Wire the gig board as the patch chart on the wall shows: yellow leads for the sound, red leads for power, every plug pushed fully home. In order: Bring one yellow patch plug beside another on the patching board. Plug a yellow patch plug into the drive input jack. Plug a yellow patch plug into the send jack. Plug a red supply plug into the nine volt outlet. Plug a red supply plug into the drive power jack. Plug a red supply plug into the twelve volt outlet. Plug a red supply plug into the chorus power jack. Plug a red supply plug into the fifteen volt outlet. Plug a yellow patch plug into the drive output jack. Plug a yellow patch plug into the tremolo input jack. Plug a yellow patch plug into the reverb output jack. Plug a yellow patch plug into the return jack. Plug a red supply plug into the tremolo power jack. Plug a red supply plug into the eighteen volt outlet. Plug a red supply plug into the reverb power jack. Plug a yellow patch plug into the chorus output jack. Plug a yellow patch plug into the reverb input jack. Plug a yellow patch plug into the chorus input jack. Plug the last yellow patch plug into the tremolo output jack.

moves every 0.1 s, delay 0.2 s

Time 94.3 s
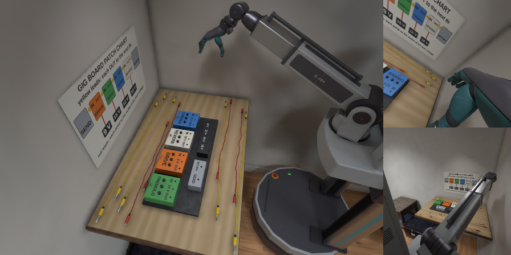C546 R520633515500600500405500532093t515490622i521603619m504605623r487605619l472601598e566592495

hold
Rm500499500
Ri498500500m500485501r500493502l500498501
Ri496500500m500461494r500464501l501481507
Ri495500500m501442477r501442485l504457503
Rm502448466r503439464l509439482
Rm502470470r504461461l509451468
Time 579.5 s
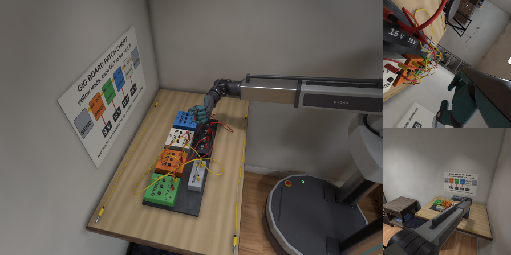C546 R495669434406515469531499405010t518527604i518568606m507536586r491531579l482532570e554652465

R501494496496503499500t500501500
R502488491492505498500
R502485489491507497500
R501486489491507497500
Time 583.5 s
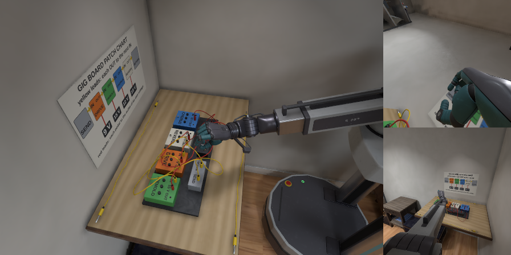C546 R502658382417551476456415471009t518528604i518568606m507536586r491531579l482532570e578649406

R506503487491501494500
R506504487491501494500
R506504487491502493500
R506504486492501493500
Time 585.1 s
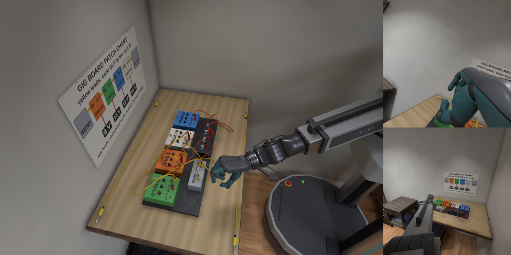C546 R519670351442574465422437497009t518528604i518568606m507536586r491531579l482532570e592645380

R507507490502499496500
R507507490501499496500
R511514485502499492500
R518524476504500487500
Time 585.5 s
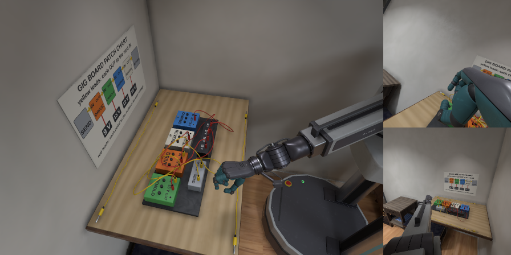C546 R522673346446577467419441495009t518528604i518568606m507536586r491531579l482532570e594645376

R520527473503501486500
R516522480499503488500
R512518486496504489500
R510517488496504489500
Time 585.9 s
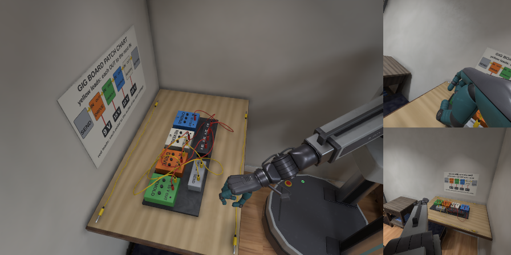C546 R530683337459586470410456495009t518528604i518568606m507536586r491531579l482532570e597646367

R509518489496504490500
R507519491495504490500
R505514495496503493500
R502506498498501496500
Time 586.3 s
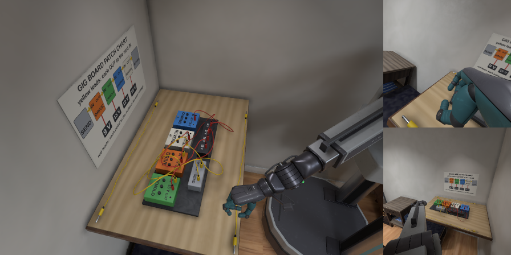C546 R535691332470590467405470503009t518528604i518568606m507536586r491531579l482532570e597649362

hold
hold
hold
hold
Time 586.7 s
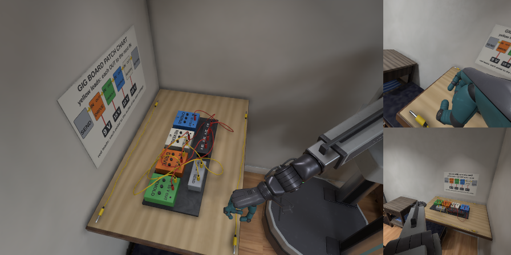C546 R535693331473590466404473505009t518528604i518568606m507536586r491531579l482532570e597649361

hold
R499500502
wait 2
R499501501
R502507498498502496500
R505515494496504492500
R505521494496505491500
R504524495496505491500
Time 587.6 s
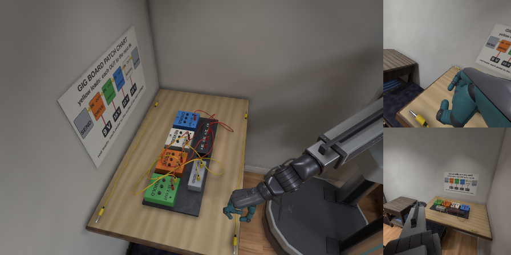C546 R536695330476590465403477507009t518528604i518568606m507536586r491531579l482532570e596651360

R503525496496505490500
R503525496497505490500
R502527497499504492500
R501529499500503493500
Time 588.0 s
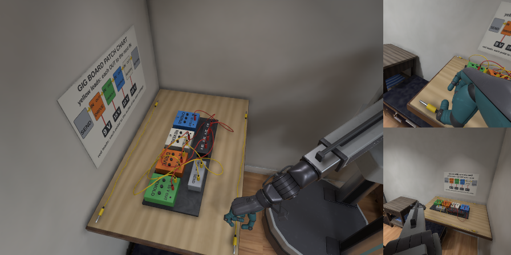C546 R538705328486591461402491515009t518528604i518568606m507536586r491531579l482532570e594656357

R500524500500501495500
R499517501501500497500
R500509501
hold
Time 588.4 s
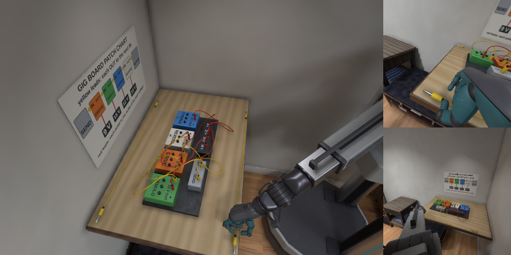C546 R539716327492592461402500519009t518528604i518568606m507536586r491531579l482532570e591663355

hold
hold
R498501499500501500500
R496503494
R496505492499502499500
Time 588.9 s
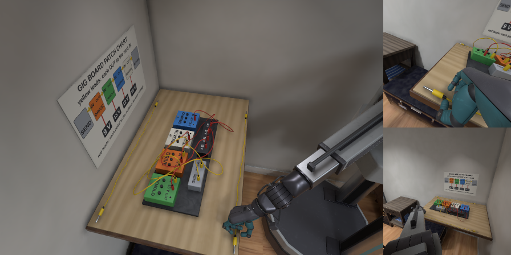C546 R539718327493592462402500519009t518528604i518568606m507536586r491531579l482532570e591664355

R497506493
R498506495
R499506497
R499505499
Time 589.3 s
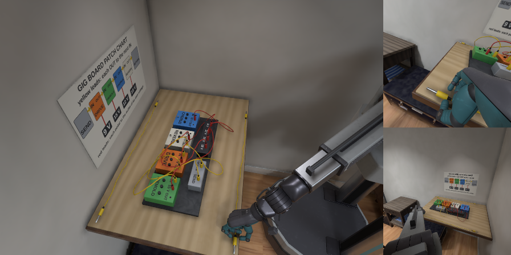C546 R538720323493592461402501521009t518528604i518568606m507536586r491531579l482532570e590666351

R499504500
R500504501
R500503501
R500503501t500503500i500496500
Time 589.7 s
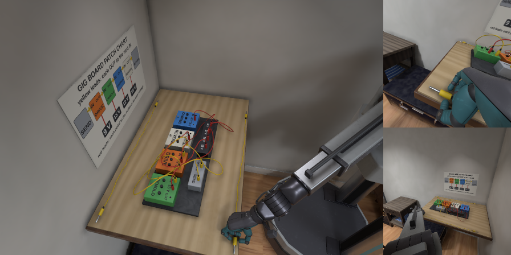C546 R538722322492592461402501521009t518528604i518568605m507536586r491531579l482532570e589667351

R500503501500500500500t500505500
Ri500496500
Ri500495500
Rt500502500
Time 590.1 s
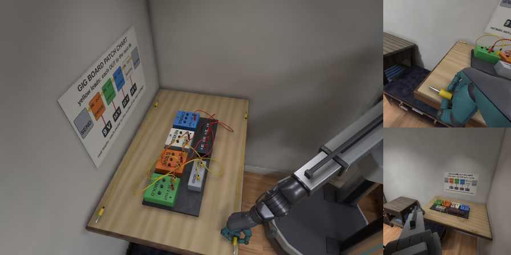C546 R537722322492592461402500520005t518531604i518566605m507536586r491531579l482532570e589668351

Ri501496500
Rt500502500i501496500
Rt500503500i501495499
Ri500495499
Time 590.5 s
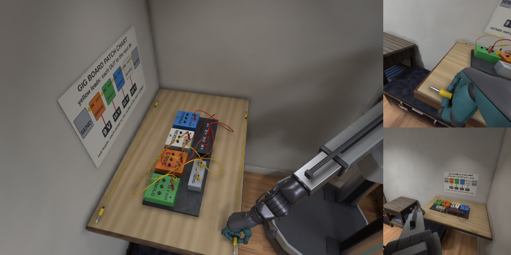C546 R538722322492592461402500521001t518533604i519562604m507536586r491531579l482532570e590668351

Rt499500500i499500500
Rt500503498i501496498m500500499r500499497l501500499
R499503501t501508496i502492495m500498496r500499496l501499496
Rt501511495i502489494r500499496l502499496
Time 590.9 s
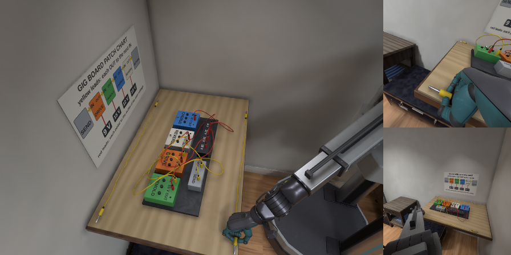C546 R538723322492592461402500521000t518534604i519560604m507536586r491531578l482532570e590668351

Rm500498496r500499496l502499496
Rt500511495i502489494m500498496r500499496l502500496
Rm500499496r500499496l501499496
Rm500499496r500499496l501499496
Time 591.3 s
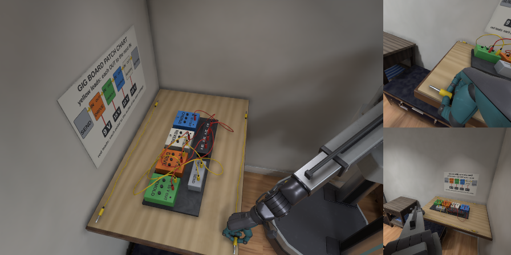C546 R538723322492592461402500521000t519535603i519559603m507534582r491530574l483531565e590668351

Rm500499496r500499496l500499496
Rm500499496r500499496
R498499501m500499496r500499496
R497493502501499500500m500499496r500499496l501501498
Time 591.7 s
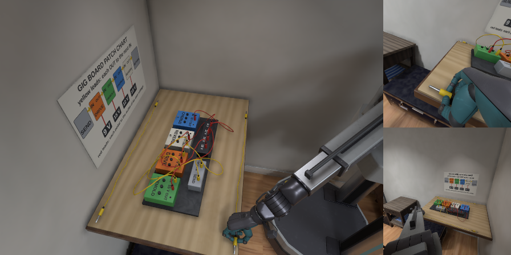C546 R538723322492592461402500521000t519536603i520559604m507532577r492529570l484530560e590668351

R495484503502498500500
R494475506502498500500t500507496i501492496m500500497r500500496l500501499
R491467510503498499500t500504497i500495497l500501499
R489461515505498499500m500501498
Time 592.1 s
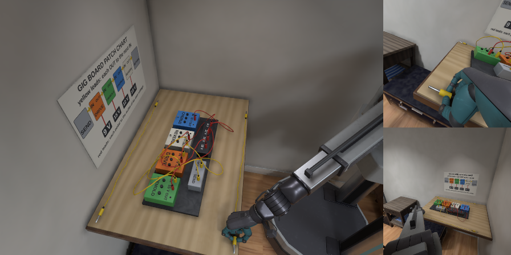C546 R537718323493593463402500519000t518536604i520559604m507531572r492528567l484531557e588663351

R488457518506499499500i500494497r500501498
R488456521506499499500i501493496r500501498
R488456523506499499500t500506497i502492496
R489456522506499499500t500507496i502491494
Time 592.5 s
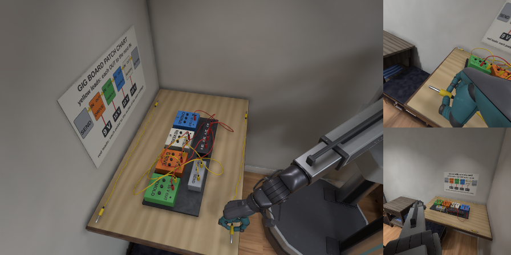C546 R532702329495595470401500517000t518536604i519560604m507532570r492528565l483531556e584647355

R490456522506499499500t500508496i502490494
R492456522506499499500t501509495i502489493
R492456523506499499500t501511494i502488493
R492456523506499499500
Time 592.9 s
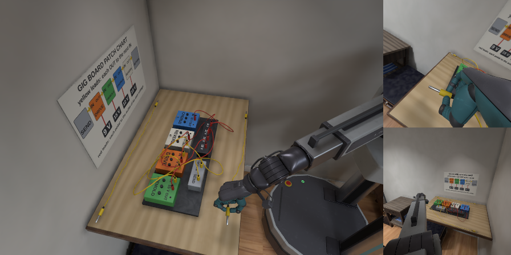C546 R528683339497598478401500515000t518536604i519559604m507532570r492529564l483531556e580630360

R493456523506499499500
R493457524507499499500
R493457526507499499500
R493458526507499499500
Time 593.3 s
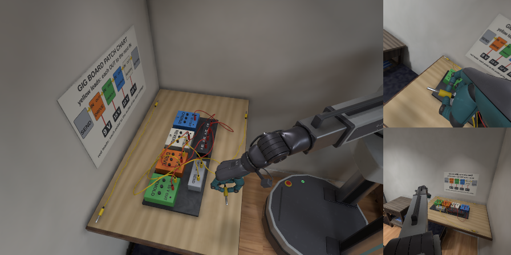C546 R525665348498599487401500514000t517536605i522558604m507532570r492529564l483531556e577614365

R494458526507499499500t503512492
R494458526508498499500
R494459528508498499500
R494460529508498499500
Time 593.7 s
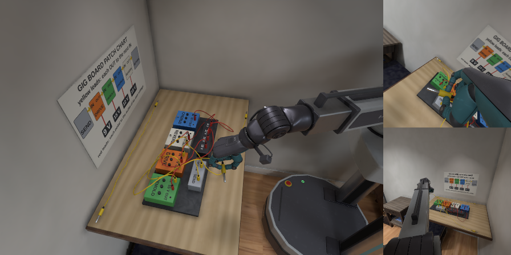C546 R522647359499600497401500512000t518536605i522558604m507532570r492529564l483531556e574598370

R494460528509498499500
R494461528509498499500
R495465526508498499500
R496472522506498499500
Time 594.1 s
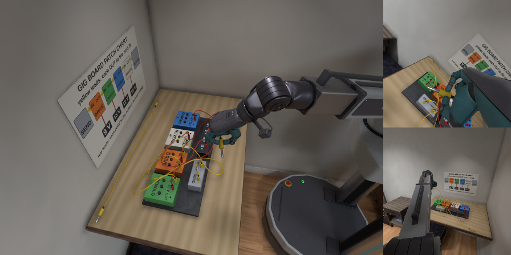C546 R520629371500600509400500508000t518536605i522558604m507532570r492529564l483531556e571584375

R498482515504499499500
R499492508t502509493i498493496
R499498503501500500500t502505496i497496498m500500499r500500498
hold
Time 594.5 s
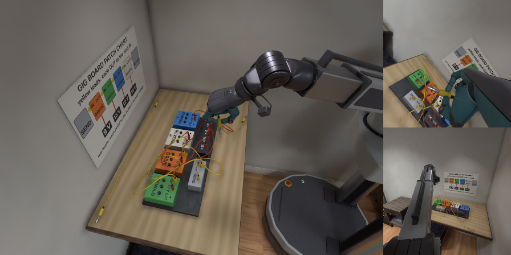C546 R519619379501599517400500506000t518536605i522558604m507532570r492529564l483531556e569577378

hold
hold
hold
hold
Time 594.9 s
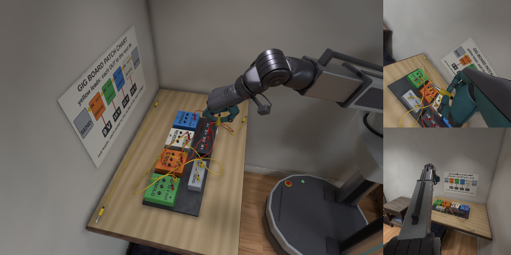C546 R519619379501598517400500506000t520536604i519560605m507532569r492529564l483531556e569577378

hold
hold
Rt499504497m500500501
hold
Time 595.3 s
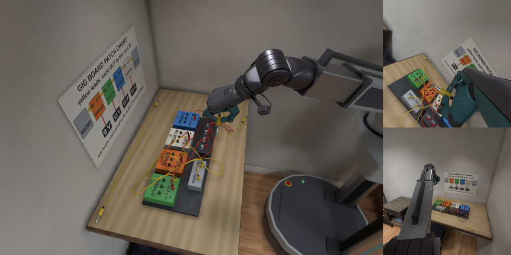C546 R519619379501598517400500506000t520536603i519560605m507532569r492529564l483531556e569577378

hold
hold
hold
hold
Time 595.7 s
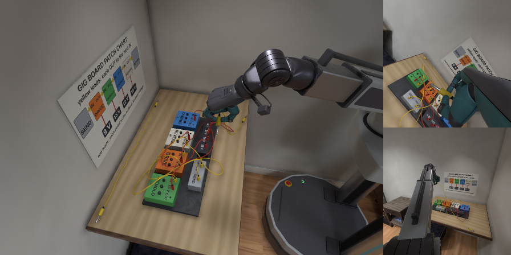C546 R519619379501598517400500506000t520536603i519560605m507532570r492529564l483531556e569577378

hold
hold
hold
Rt498504498
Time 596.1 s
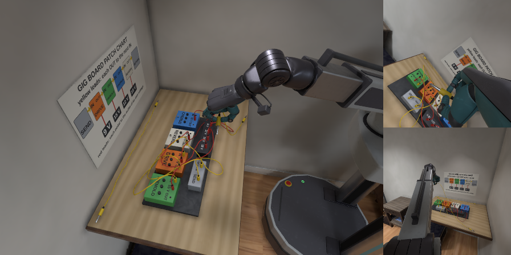C546 R519619379501598517400500506000t520536603i519560605m507532570r492529564l483531556e569577378

hold
R502496504501499500500
R507488512503499500500
R511480520505498500500
